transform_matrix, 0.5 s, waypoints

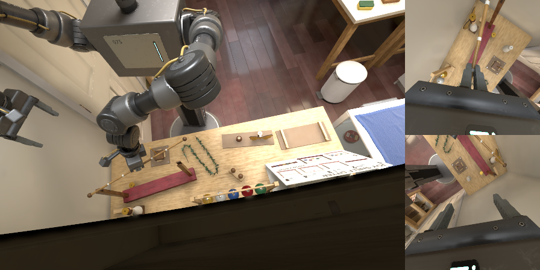R 499 -181 655, 0 0 -100, 99 -12 0, 92. L 550 11 418, 26 -19 -95, -82 -56 -12, 7. Base. Camera 682 372 1104, -36 -16 -92, -9 99 -14
right matrix: 0.115 0.993 -0.002 0.499 0.993 -0.115 0.004 -0.181 0.004 -0.002 -1.000 0.655; gripper: 0.092
left matrix: 0.503 -0.823 0.263 0.550 -0.811 -0.555 -0.185 0.011 0.299 -0.120 -0.947 0.418; gripper: 0.007
base: 0.000 0.000 0.000

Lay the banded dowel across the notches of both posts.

right matrix: 0.115 0.993 -0.002 0.500 0.993 -0.115 0.004 -0.180 0.004 -0.002 -1.000 0.655
left matrix: 0.301 -0.913 0.276 0.574 -0.894 -0.371 -0.250 -0.039 0.331 -0.172 -0.928 0.324; gripper: 0.000
